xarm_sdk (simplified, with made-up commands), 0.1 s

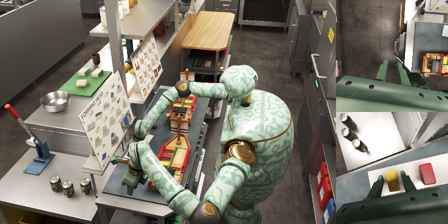R 626 -69 917, 40 -6 -91, -13 -99 0, 47. L 424 398 1177, 25 -5 -97, -18 -98 0, 24. Base. Camera 69 1137 2081, 22 -79 -57, -97 -26 -2
right.set_servo_cartesian([625.5, -69.4, 917.1, 179.9, -24.1, -7.6])
right.set_gripper_position(360)
left.set_servo_cartesian([424.3, 398.4, 1176.8, 179.8, -14.8, -10.1])
left.set_gripper_position(185)
base.move(0.0, 0.0, 0.0)

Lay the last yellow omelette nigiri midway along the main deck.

right.set_servo_cartesian([625.7, -69.3, 917.3, 179.8, -24.1, -7.6])
right.set_gripper_position(337)
left.set_servo_cartesian([424.2, 398.3, 1176.8, 179.7, -14.8, -10.1])
base.move(0.0, 0.1, 0.0)
